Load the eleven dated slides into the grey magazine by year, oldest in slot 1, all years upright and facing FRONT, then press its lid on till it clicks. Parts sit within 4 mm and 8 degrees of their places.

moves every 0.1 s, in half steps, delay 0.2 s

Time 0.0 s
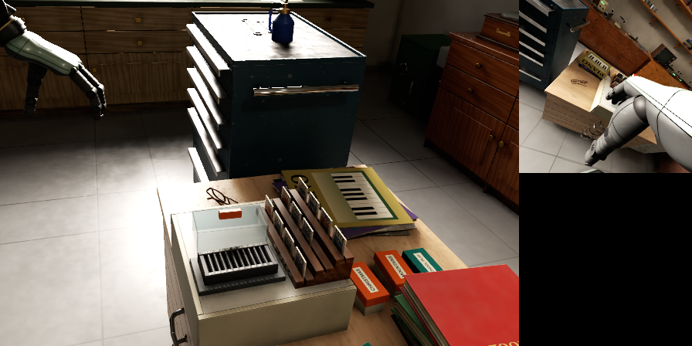C531 R405601477500600500599500517115t519487648i527625649m505626650r484626645e381587393

hold
B505500500
B517500500
B530500500
B537500500
B535500500
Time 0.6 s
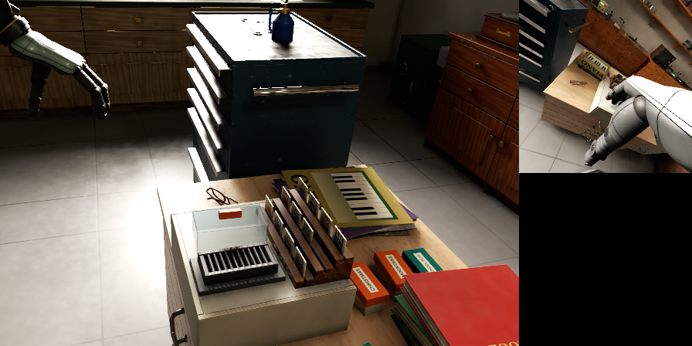C531 R409601478501600500599499517115t519487648i527625649m505626650r484626645e384587394

B525500500
hold
hold
hold
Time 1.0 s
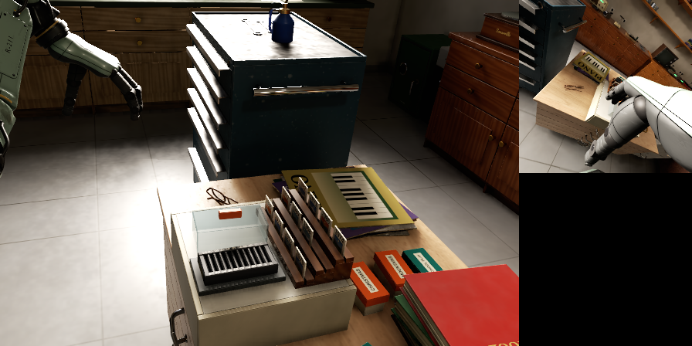C531 R424602480500600500599500517115t519487648i527625649m505626650r484626645e398587396

hold
hold
hold
hold
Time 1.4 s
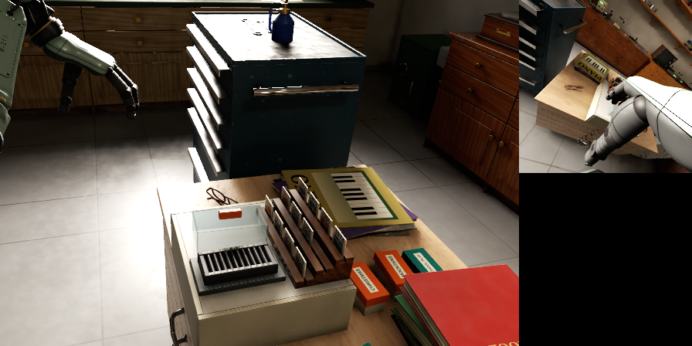C531 R422601480500600500599500517115t519487648i527625649m505626650r484626645e398587396

hold
hold
hold
hold
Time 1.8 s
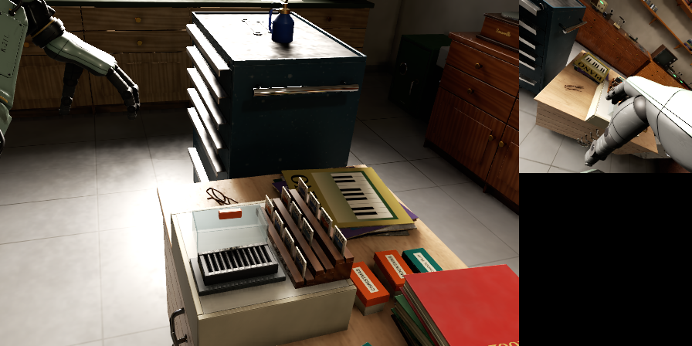C531 R422601480500600500599500517115t519487648i527625649m505626650r484626645e398587396

Ri498500500m500490500r500497500
Ri496500500m500464493r500471500
Ri494500499m501438469r501436480
Ri494500499m502442451r502432450
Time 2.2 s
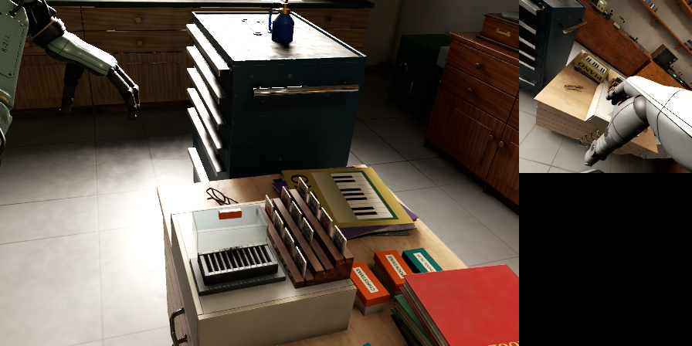C531 R422601480500600500599500517115t519487648i526625649m505619650r484623646e398587396

Rm504467451r503457443
Rr502486460
Rm500499489
Rm500500496r500499493
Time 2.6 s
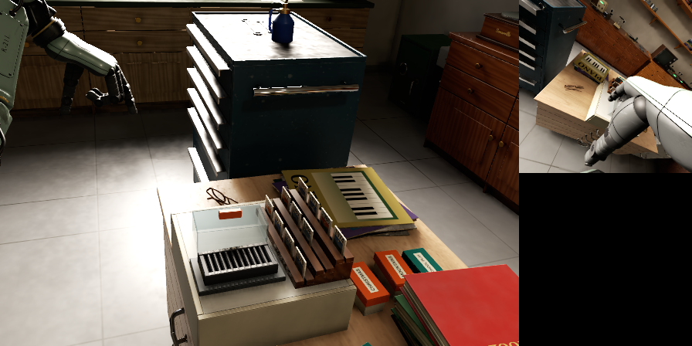C531 R422601480500600500599500517083t519487647i520625648m508553596r486549592e398587396

Rt500502501i500498501r500501495
R505504496
R512508490t500501500i500495501
R524510482500498497500t500503501i500496501
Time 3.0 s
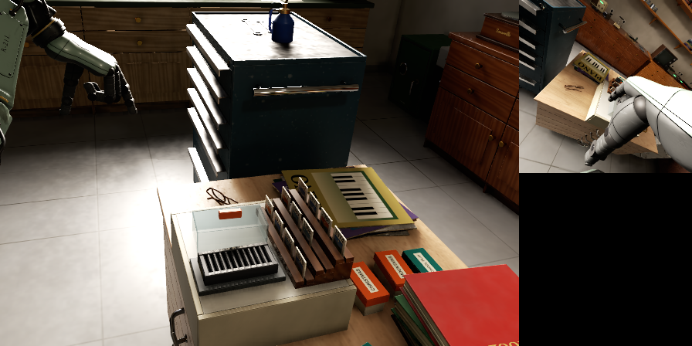C531 R422601480500600500599500517082t520488648i519624649m508553590r487548580e398587396

R536510474502498496500t500505501i500494501
R551514461502498496500t500515503i500485503m500500497r500500498
R563516453502498493500t499500500i500497500m500499500r500499500
R570516447501498492500t500499499i500500499m500500501r500500501
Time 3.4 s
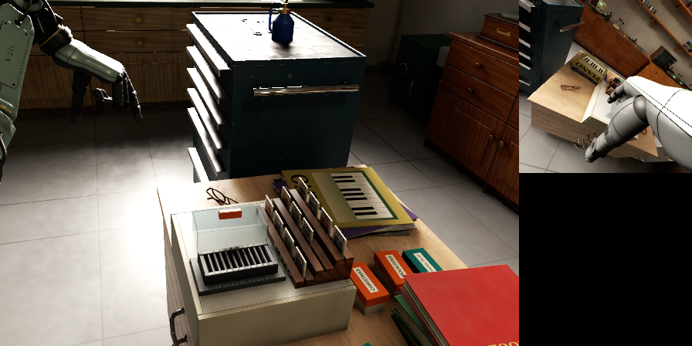C531 R429604475502600501598498518073t520493649i519617650m508553589r487549579e400590392

R576516442501498492500t500499498i500503498
R579516442503496492500t500502499i500499499
R579518442503496492500t500503500i500497500
R579518439501498492500t500505500i500496500
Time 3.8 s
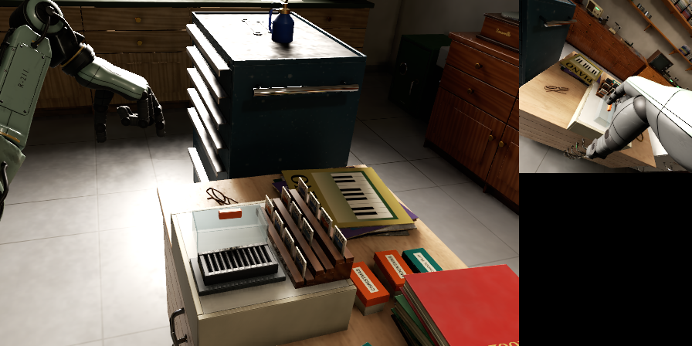C531 R445607463507600502598492520067t520496649i519613650m508553590r487549580e405596380

R579518439502498490500t500505500i500496500
R579518442502498490500t500504500i500496500
R578518440502498490500t500505500i500496500
R578518440502496490500t500505500i500495500
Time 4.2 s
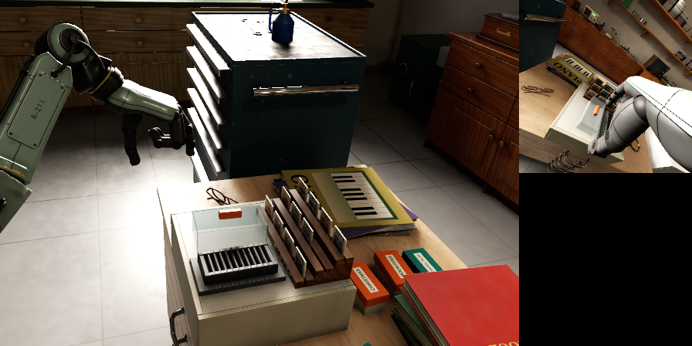C531 R463611450513599504596486522060t520502649i520609650m508553590r487549580e408600366

R578518440501496492500i500495500
R579518442502498490500t500504500i500496500
R579518442502498490500t500505500i500496500
R579518442502498490500i500496500
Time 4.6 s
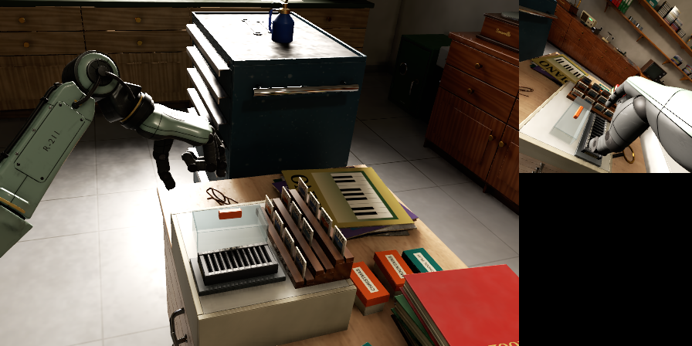C531 R481615437519598506595480525052t520506649i520603650m508553590r487549580e408603354

R581518440502498490500t500504500i500495500
R579518442502498490500t500504500i500495500
R578518440502498490500t500504500i500496500
R573516444502498490500t500505500i500496500
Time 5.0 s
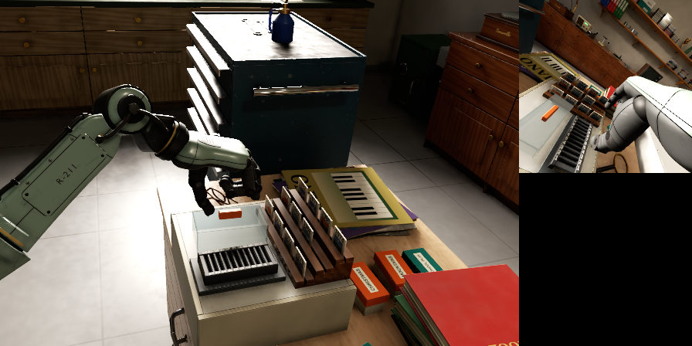C531 R499619424525597508593474527044t520512649i520597650m508553590r487549580e407604347

R567518449501498492500t500504500i500496500
R557518459502498493500t500504500i500495500
R545516469500498494500t500504500i500496500
R530512479t500504500i500496500
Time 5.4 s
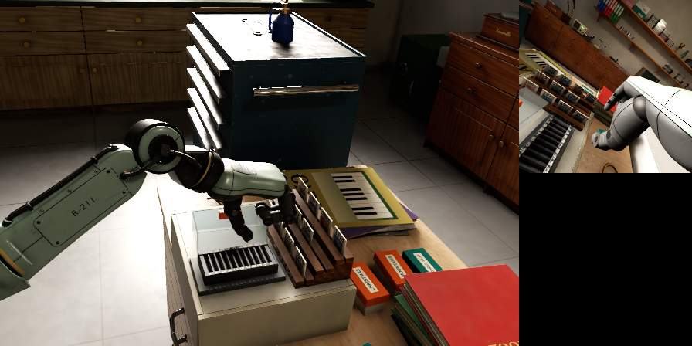C531 R515623413530595510591469528037t520517649i520592650m508553590r487549580e407604344

R518510487500500497500t500505500i500496500
R509508495i500496500
R503506497t500504500i500496500
Rt500504500
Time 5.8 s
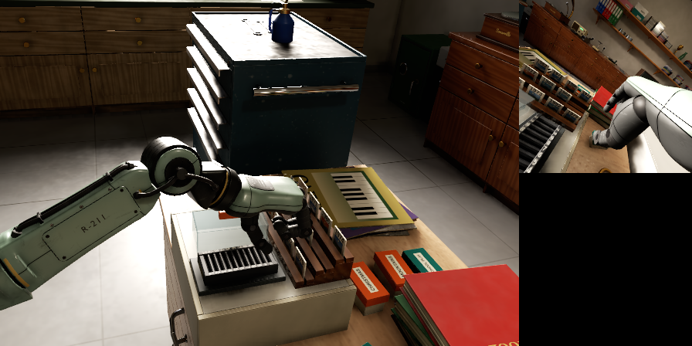C531 R521625409532594510590466529029t520522649i520587650m508553590r487549580e408604344

Rt500504500
Rt500507499i500494499m500500499r500500499
Rt500501500i499500500m500499500r500499500
Rt500502500i500498500m500499500
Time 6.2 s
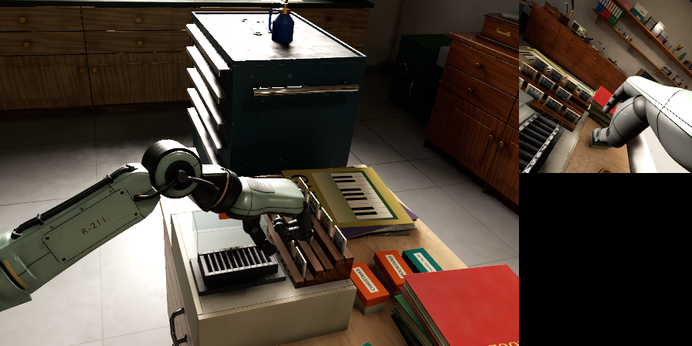C531 R521626408532594510590466529023t520527649i520584650m508553590r487549580e407604343

Rt500499500i500502500m500500501
Ri500501500
Rr500501500
R500502503t500501500
R509506519500502503500t500500501i500501500
R518512542498504507500t500506499i500494499m500500498r500500499
R528518563498506513500t500501500i499500500m500500499r500499500
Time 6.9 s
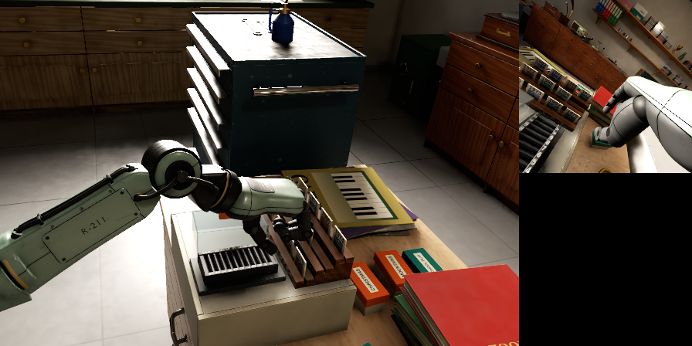C531 R521626409532594510590466529021t520528648i520584650m508552590r487549580e407604343

R533522575498508515500t500503500i500498501
R536522578496510514500t500503501i500498501m500500501
R536522578496510514500i501495500
R533522577498508515500t500505500i501494500r500501500
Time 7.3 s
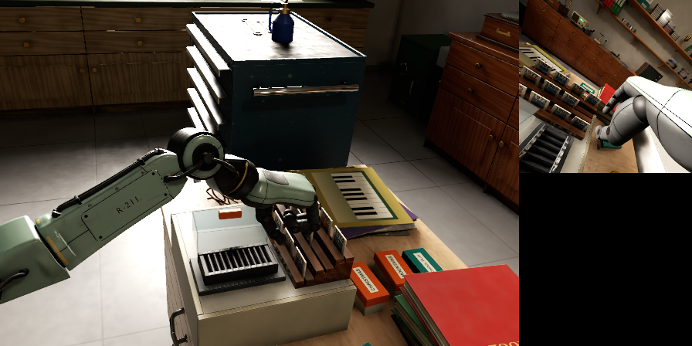C531 R526630421524597507593474525017t520531648i520583650m508552589r487548580e419602353

R533522577499508514500t500505500i501494500
R531522566499508511500t499505500i500495500
R525518553498506510500t500504499i500495499r500500499
R512512529t501513496i502487496m500500497r500500497
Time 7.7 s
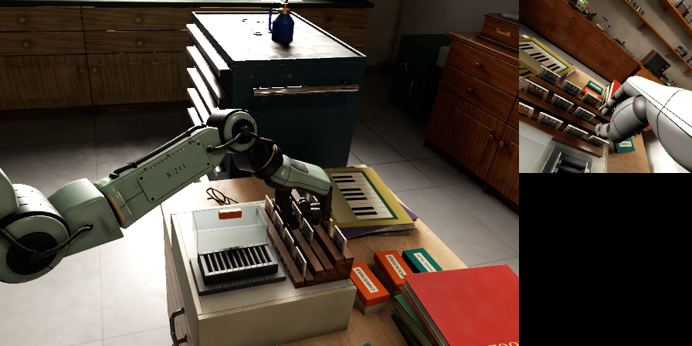C531 R533636438514599503597486518008t520537649i521576650m508552589r487548580e434595369

R504506510t500501500i500499500m499500500r500499500
Rt500506498i501495498m500500499r500500499
Rt501511497i502491497m500500496r500500497
Rt499496501i499504501m500500501r500500501
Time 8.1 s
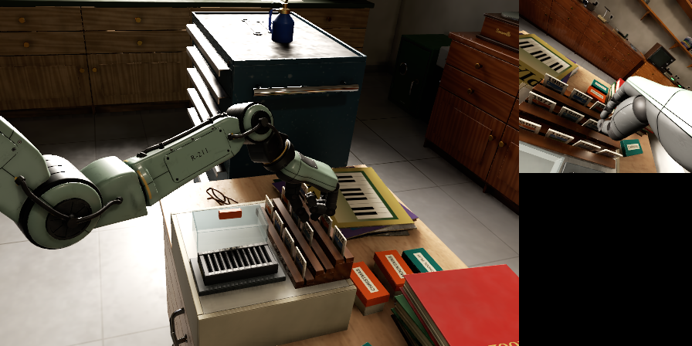C531 R536639446509600502598491516000t520546647i522566648m508552588r487548578e440590376

R500502500
Rt499492502m500500503r500500503
Rm500500501
hold
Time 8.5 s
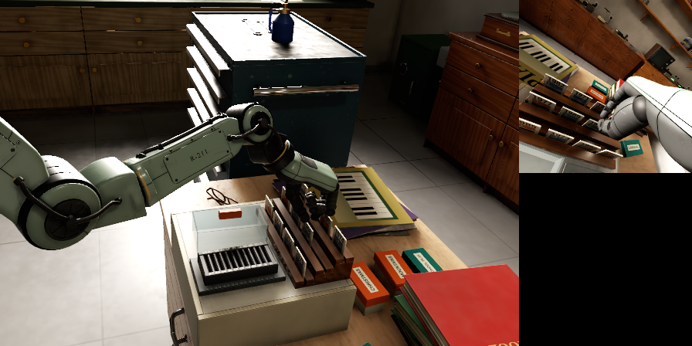C531 R536639446510600502598490516000t519544648i522569649m508552589r487548579e440590376

hold
R500516500t500504500i500499500
R499530498t500505500i500497500
R499524498t500505500i500497501
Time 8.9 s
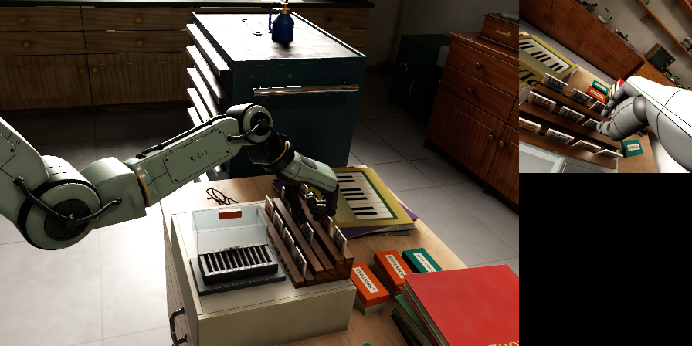C531 R536639446510600502598490516002t519541649i521572650m508552589r487548580e440590376

R500512500t500504500i500497500
Rt500504500i500495500
Rt500504500i501495500
Rt500502500
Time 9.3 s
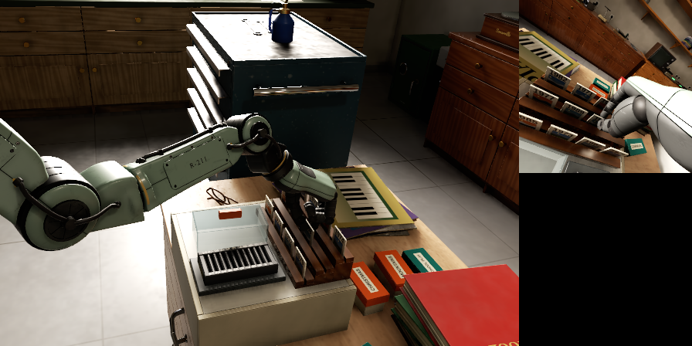C531 R536644445509600502598490516000t519546649i522568650m508552589r487548580e440590376

R500498500t501503499i501497499r500500499
R500484500t501507497i501494497m500500497r500500497
R496468498t501510496i501491496m500500496r500500496
R475458490r500500496
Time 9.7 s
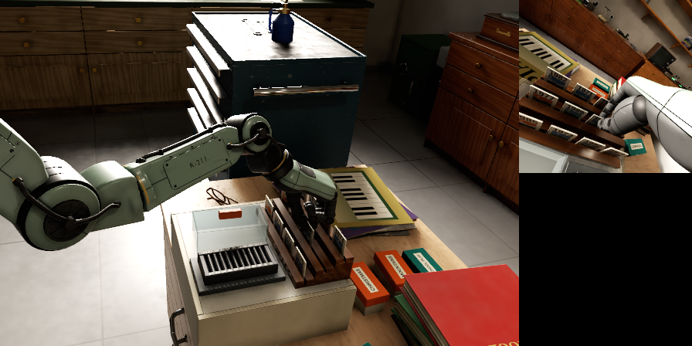C531 R536643445510600502598490516000t519547649i522566651m508552589r487548579e440590376

R450458480497500500500t501509497i501491497m500500496r500500497
R431466472493502498500m500500496r500500497
R420480466493502498500m500500496r500500497
R415496466492500499500m500500496r500501497
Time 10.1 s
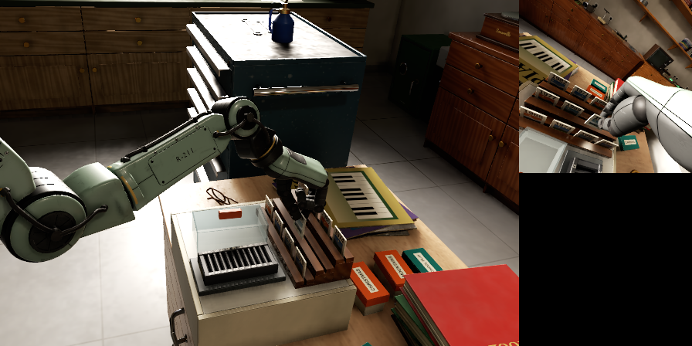C531 R529634442510599501598490516000t519549648i522566650m508552584r487548574e435593373

R413504464492500499500m500500496r500501497
R415510463492502499500
R413516464493502498500m500501497r500501497
R413518467493502498500
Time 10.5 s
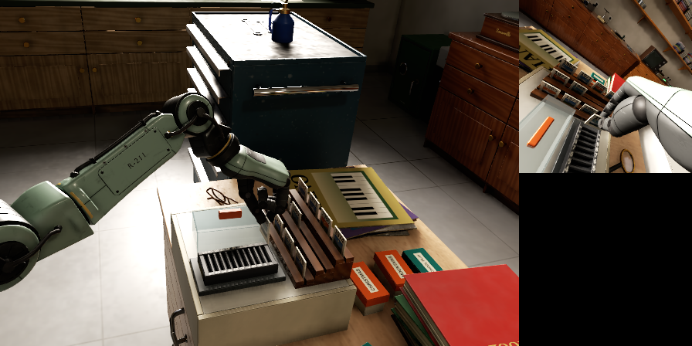C531 R510633434512599496598489516000t519549648i522566650m508552579r487549571e423599364

R417518466492502499500
R427518468m500501499r500502499
R442516476496500501500
R467514486496500501500
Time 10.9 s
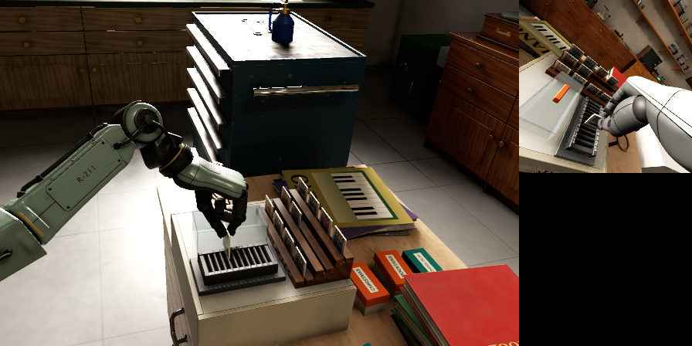C531 R492637427514599491598488515000t519549648i522566650m508554577r487550568e411603354

R489510496
hold
hold
hold
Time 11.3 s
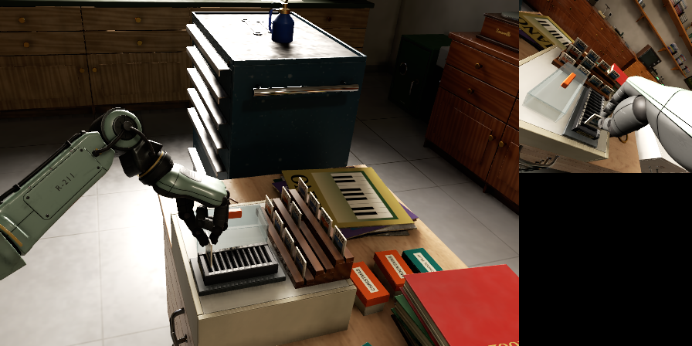C531 R486640424514598489598488515000t519549648i522566650m508554576r487552567e407604348

hold
hold
R497508503500498497500
R494514502500496494500
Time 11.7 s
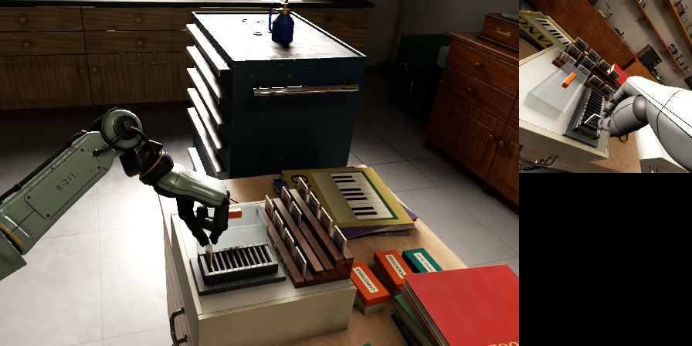C531 R486640424513598489598488515000t519549648i522566650m508554576r487552567e407604349

R494514502502496496500
R497510500506498500500
R502510496514500504500
R504510489519502507500
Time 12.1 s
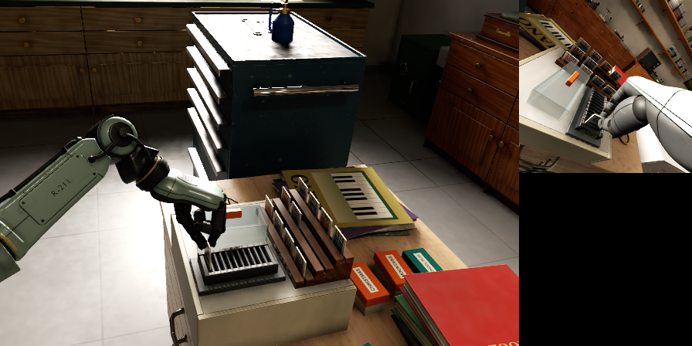C531 R485642425516598490597486518000t519549648i522566650m508554576r487552567e406604347

R502506490514500504500
hold
R500500500
hold
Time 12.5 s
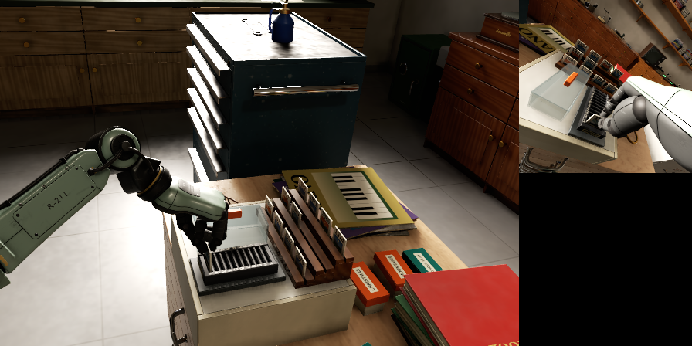C531 R485644424513599500598487516000t519549648i522566650m508554576r487552567e404604343

hold
hold
R500512497503500500500t501505499i501495499
R500522494504500502500t499500500i500499500
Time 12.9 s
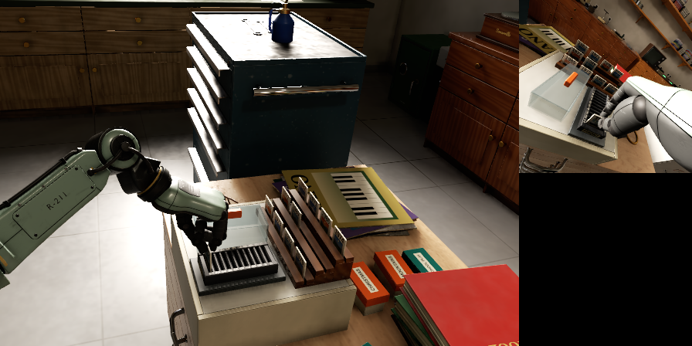C531 R486644424513599500598487516000t519549648i522566650m508554576r487552567e403604342

R502518496t500499500i500501500
R502508499
Rt501500499i500501499
R500498500t501499500i500501500
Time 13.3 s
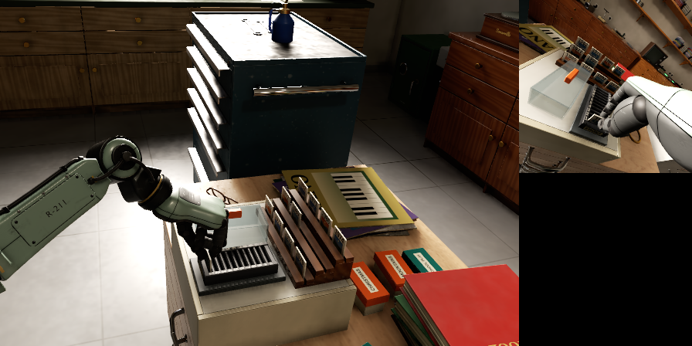C531 R486647423512599502598487516000t519547649i522567650m508554576r487552567e403604341

R500486500t500495500i499505500m500500501r500500501
R501476502501500502500t500493500i499506500m500501504r500498505
R507464505t500495500i499504500m500498508r500499506
R514454509m500496507r500499506
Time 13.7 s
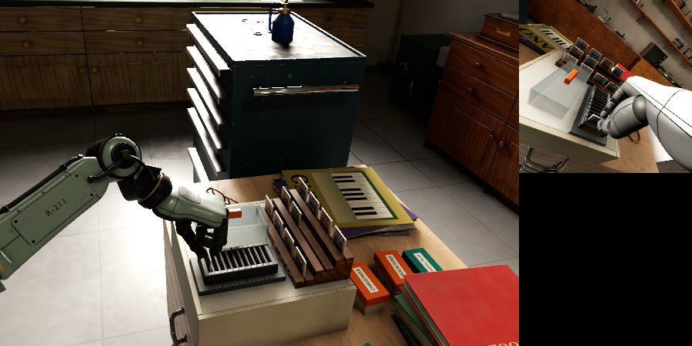C531 R486645423512599502598487516000t519544648i521570650m508554577r487552568e403604341

R524458519m500499507r500499506
R538470528m500500506r500498505
R553480539m500500503r500498504
R563484546m500500502
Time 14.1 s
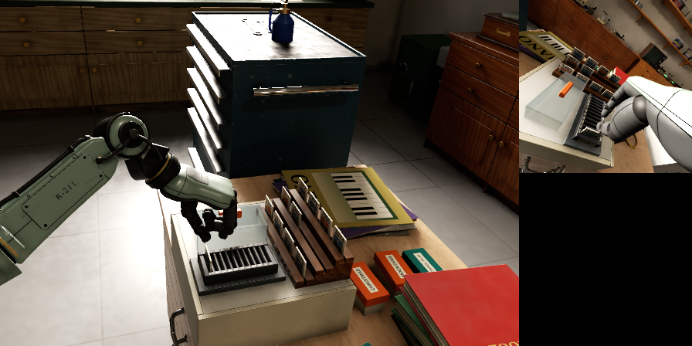C531 R490637426512599503598488516003t519540648i521573650m508552586r487550576e406604345

R573486553
R580490558500500500500
R581492560501500502500
R581494560501500502500
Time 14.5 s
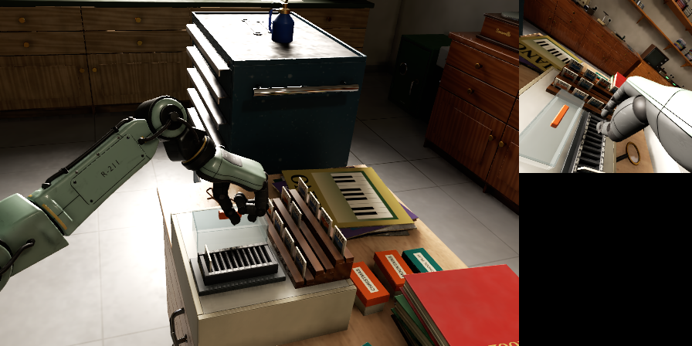C531 R504634437511599502598489516003t519540648i521573650m508552589r487548579e416601358

R582496558
R580496558500500500500
R580498558
R577498558
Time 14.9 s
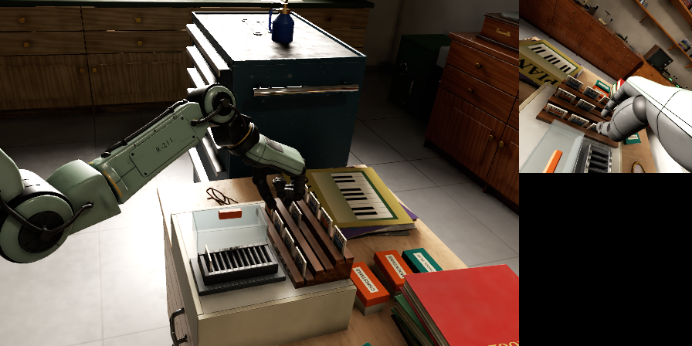C531 R522633450510600502598490516003t519540648i521573650m508552589r487548579e431594373

R567500550
R554500541
R531504523503500500500
R509506508
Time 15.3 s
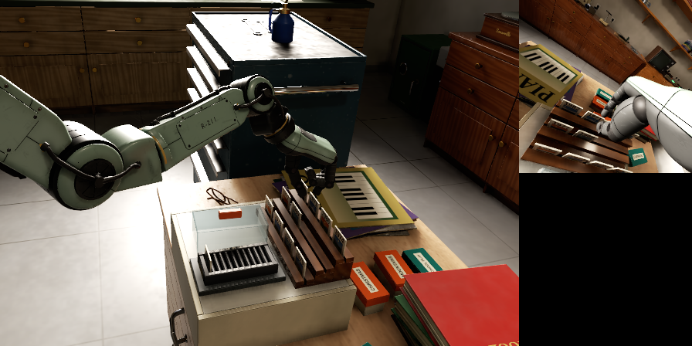C531 R538633462509600501598491516003t519540648i521573650m508552589r487548579e445582387

R500506500
hold
hold
R500518500t500502500i500497500
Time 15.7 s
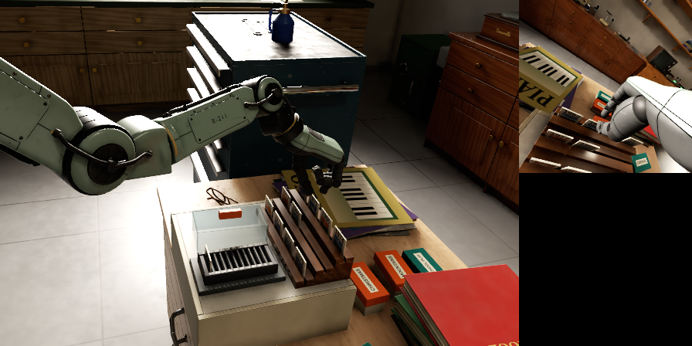C531 R541633464509600502598491516003t519540648i521573650m508552589r487548579e448578390

R500532500t500504500i501495500
R499526498i501495500
R500510500t500503500i501495500
Rt500503500i500495500
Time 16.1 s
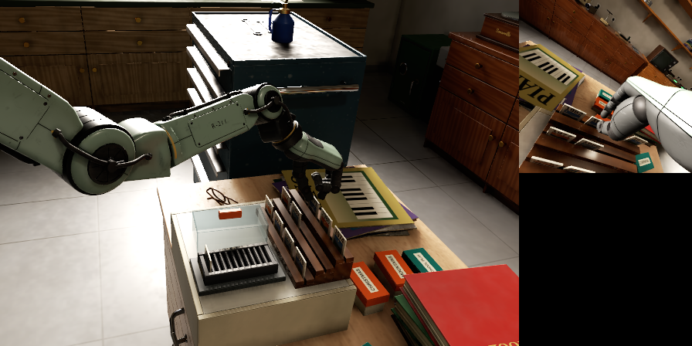C531 R541638464509600502598491516000t520543648i522569650m508552589r487548579e448578390

Rt500503500i500495500
Rt500503501
R499498498t500501500i501497499
R499486498t500505498i501493497m500500498r500501498
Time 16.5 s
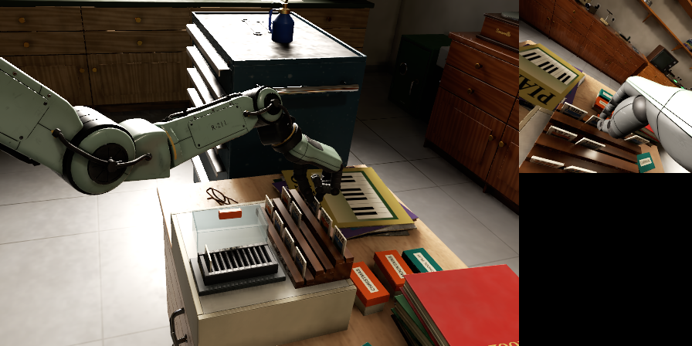C531 R541638464509600503598491516000t520545649i522565651m508552589r487548579e448578390

R499470498t501509496i502490496m500500496r500500496
R492462494497500500500t501510496
R480464486m500500496r500500497
R461472473497500500500i501490497m500500496r500500497
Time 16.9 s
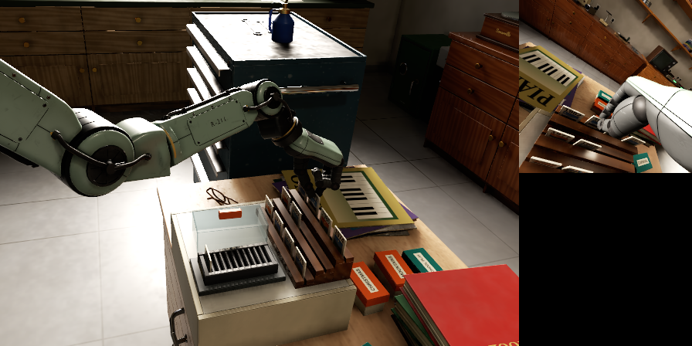C531 R541634463509600503598491516000t520546648i522563650m508552586r487549576e448578390

R445480461496500501500m500500496r500500497
R430494447493500501500m500500496r500501497
R422504441491500502500m500500496r500501497
R419514440491500502500
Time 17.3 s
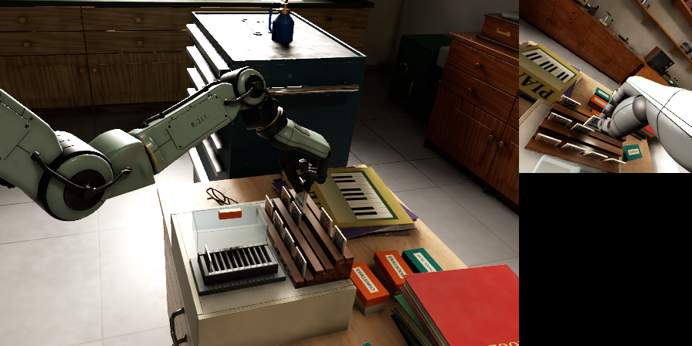C531 R531628456509600500598491516000t519546648i522563650m508552581r487548573e442585384

R419518440491502502500m500501497r500501497
R418524439491502502500
R418526439491500502500
R419526438491500502500t502510497m500501499r500502499
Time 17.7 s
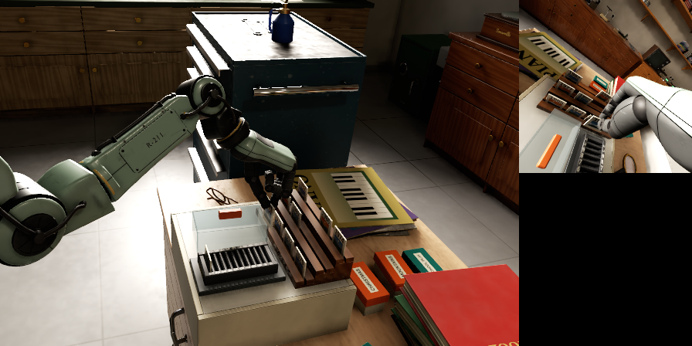C531 R513631443509599494598492516000t519546648i522563650m508553577r487550569e428595373

R420526442491502502500
R431524448491502502500
R446520459
R469516477497500503500
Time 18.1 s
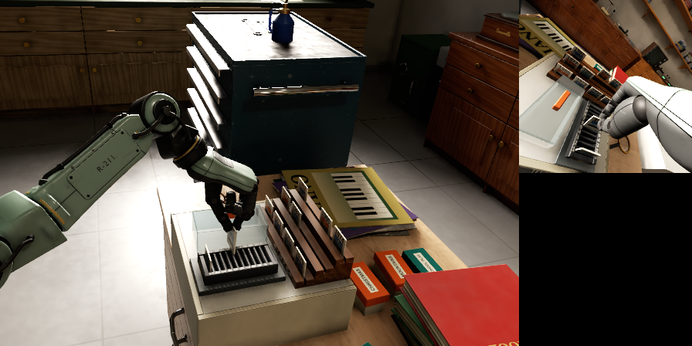C531 R496636430508599489599493516000t520546648i522563650m508554576r487552568e416601359

R489512494
R500506500
hold
hold
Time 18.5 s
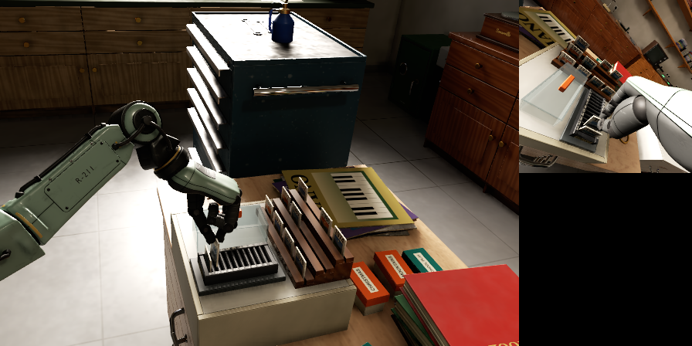C531 R490639425507599487599495516000t520546648i522563650m508554576r487552568e411603353

hold
R498506501500500497500
R498514504500500494500
R497514505502500496500
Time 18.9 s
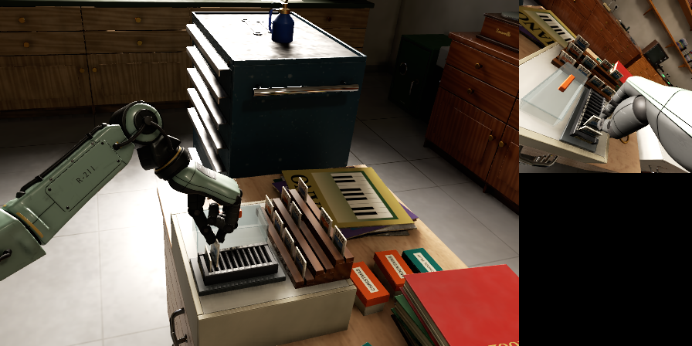C531 R490639425508599487599495516000t520546648i522563650m508554576r487552568e411603353

R498510501504500499500
R502508493514500504500
R504510489521502506500
R502506490514502504500
